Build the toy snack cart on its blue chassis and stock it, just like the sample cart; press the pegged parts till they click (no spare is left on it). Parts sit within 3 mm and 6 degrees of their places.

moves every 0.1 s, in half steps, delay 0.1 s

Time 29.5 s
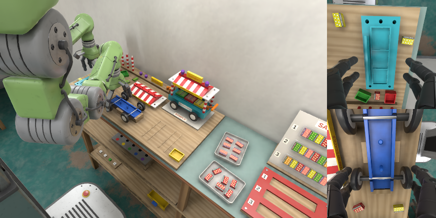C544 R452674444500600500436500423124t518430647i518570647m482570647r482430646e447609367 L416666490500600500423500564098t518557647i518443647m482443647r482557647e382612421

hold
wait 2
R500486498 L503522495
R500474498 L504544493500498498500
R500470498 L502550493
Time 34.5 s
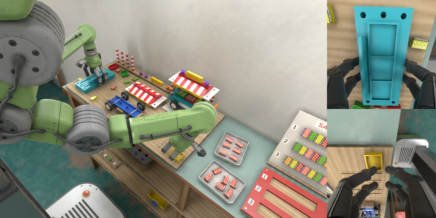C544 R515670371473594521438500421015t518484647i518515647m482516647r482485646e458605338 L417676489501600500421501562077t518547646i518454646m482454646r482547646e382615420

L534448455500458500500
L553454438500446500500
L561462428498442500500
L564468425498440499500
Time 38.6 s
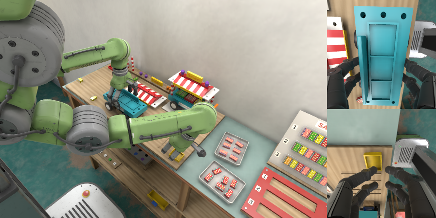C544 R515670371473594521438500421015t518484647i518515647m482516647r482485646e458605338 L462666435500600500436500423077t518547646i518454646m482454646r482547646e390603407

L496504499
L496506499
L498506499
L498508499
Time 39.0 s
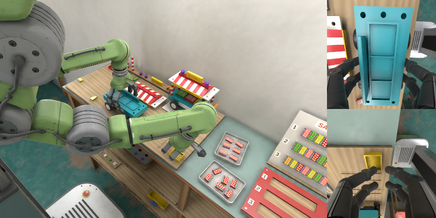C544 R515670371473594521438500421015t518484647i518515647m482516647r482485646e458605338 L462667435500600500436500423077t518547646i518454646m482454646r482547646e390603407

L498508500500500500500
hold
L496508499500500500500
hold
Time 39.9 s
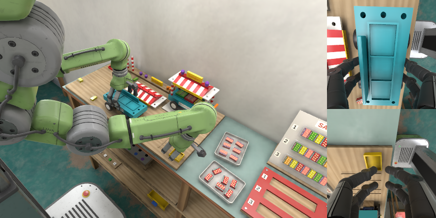C544 R515671371473594521438500421015t518484647i518515647m482516647r482485646e458605338 L461666435500600500436500424077t518547646i518454646m482454646r482547646e390603407

hold
hold
hold
hold
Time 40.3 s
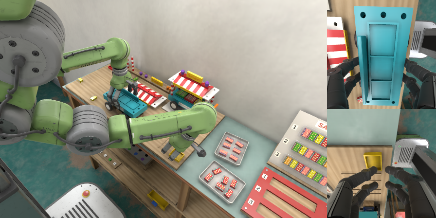C544 R515670371473594521438500421015t518484647i518515647m482516647r482485646e458605338 L462666435500600500436500423077t518547646i518454646m482454646r482547646e390602407

hold
L496500501
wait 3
L501500496
L502502493
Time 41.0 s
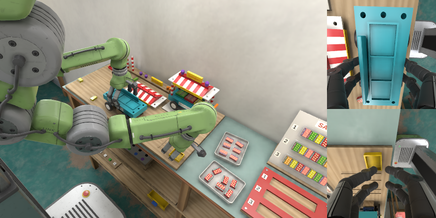C544 R515670371473594521438500421015t518484647i518515647m482516647r482485646e458605338 L461666436500600500436500423077t518547646i518454646m482454646r482547646e389603407

L501502496
L500502500
L498504500
L498506500
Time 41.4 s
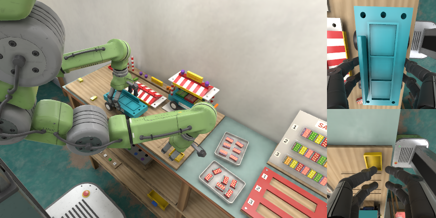C544 R515670371473594521438500421015t518484647i518515647m482516647r482485646e458605338 L462667435500600500436500423077t518547646i518454646m482454646r482547646e390603407

L498506499
L496508499
L498510499
hold
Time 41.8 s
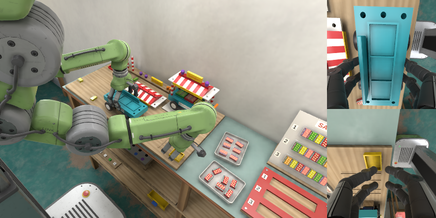C544 R515670371473594521438500421015t518484647i518515647m482516647r482485646e458605338 L462667435501600501436501424077t518547646i518454646m482454646r482547646e390603407

hold
L494500501
L494490501
L496490501
hold
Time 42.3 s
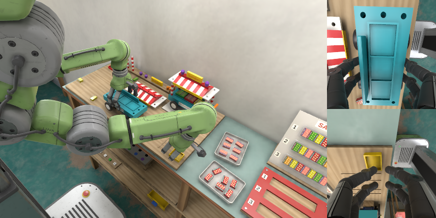C544 R515671371473594521438500421015t518484647i518515647m482516647r482485646e458605338 L462667435500600500436500424077t518547646i518454646m482454646r482547646e390603407

hold
hold
L494498501
L494500501
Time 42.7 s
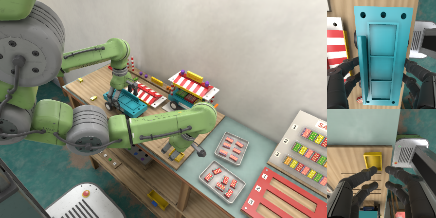C544 R515670371473594521438500421015t518484647i518515647m482516647r482485646e458605338 L462666435500600500436500423077t518547646i518454646m482454646r482547646e390602407

L496502501
L496504501
L496506501
L498506499
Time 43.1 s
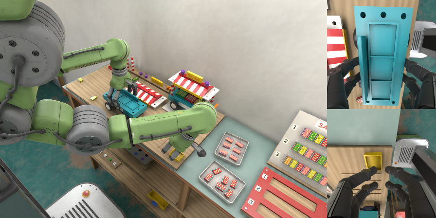C544 R515670371473594521438500421015t518484647i518515647m482516647r482485646e458605338 L461666435500600500436500423077t518547646i518454646m482454646r482547646e389603407

L498506499
L498508499
hold
hold
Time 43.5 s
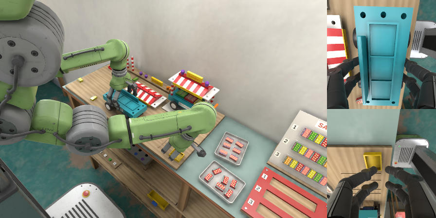C544 R515670371473594521438500421015t518484647i518515647m482516647r482485646e458605338 L461667436501600501436501423077t518547646i518454646m482454646r482547646e389603407

L500498498
L501488496
L501488498
hold
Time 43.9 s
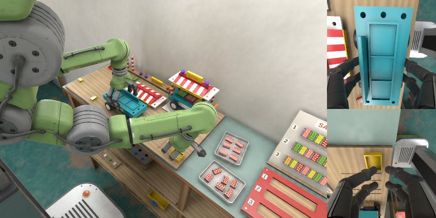C544 R515671371473594521438500421015t518484647i518515647m482516647r482485646e458605338 L461666435500600500436500423077t518547646i518454646m482454646r482547646e389603407

hold
hold
L495500503
L491502506
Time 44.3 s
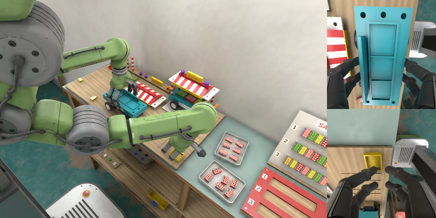C544 R515670371473594521438500421015t518484647i518515647m482516647r482485646e458605338 L461666435500600500436500424077t518547646i518454646m482454646r482547646e390602407

L493502506
L496504501
L498506499
L498506499
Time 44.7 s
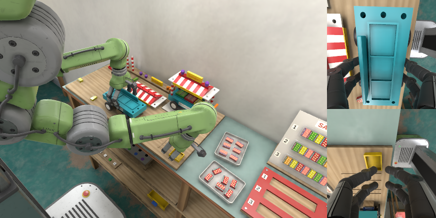C544 R515670371473594521438500421015t518484647i518515647m482516647r482485646e458605338 L461667436500600500436500423077t518547646i518454646m482454646r482547646e389603407

L498506500
L498504500
L498502499
hold
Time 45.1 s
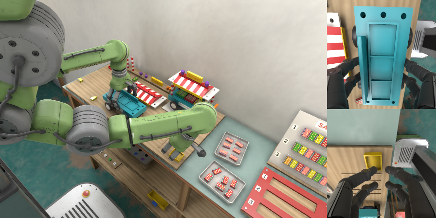C544 R515670371473594521438500421015t518484647i518515647m482516647r482485646e458605338 L461668436500600500436500423077t518547646i518454646m482454646r482547646e389603407

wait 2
L498504500
L498510499
L498512499
L495518497
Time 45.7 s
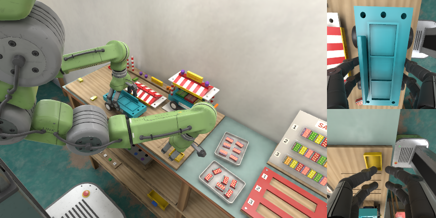C544 R515670371473594521438500421015t518484647i518515647m482516647r482485646e458605338 L461669436500600500436501423077t518547646i518454646m482454646r482547646e389604407

L495524497
L495530497
L495532497
L495534497
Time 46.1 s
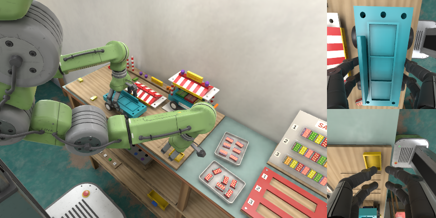C544 R515670371473594521438500421015t518484647i518515647m482516647r482485646e458605338 L461669436501600501436501424077t518547646i518453646m482453646r482547646e389604407

L495534497
hold
hold
L495522497
L496512499
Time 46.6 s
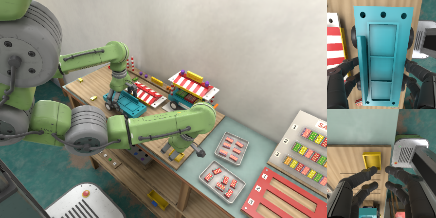C544 R515670371473594521438500421015t518484647i518515647m482516647r482485646e458605338 L461669436501600501436501424077t518547646i518453646m482453646r482547646e390604407

L498504499
L498498499t500465493i500551485m500551485r500449485
Lt500488500i500519499m500519499r500481499
Lt500501500i500500501m500500501r500500501
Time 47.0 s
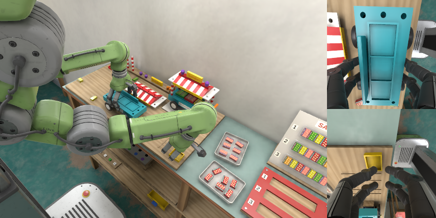C544 R515671371473594521438500421015t518484647i518515647m482516647r482485646e458605338 L461669436500600500436500423078t518547646i518453646m482453646r482547646e389604407

Lt500501500i500499500m500499500r500501500
Lt500501500i500499500m500499500r500501500
Lt500501500i500499500m500499500r500501500
Lt500505500i500496500m500496500r500505500
Lt500509500i500491500m500491500r500509500
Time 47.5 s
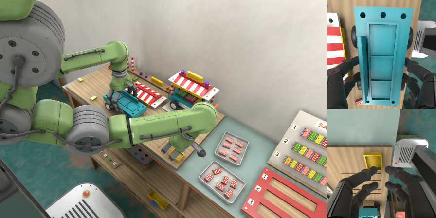C544 R515670371473594521438500421015t518484647i518515647m482516647r482485646e458605338 L461669436500600500436501423084t518550646i518450647m482450647r482550647e389603407

Lt500507500i500492500m500492500r500507500
L498498500t500503500i500496500m500496500
Lr500501500
hold
Lr500499500
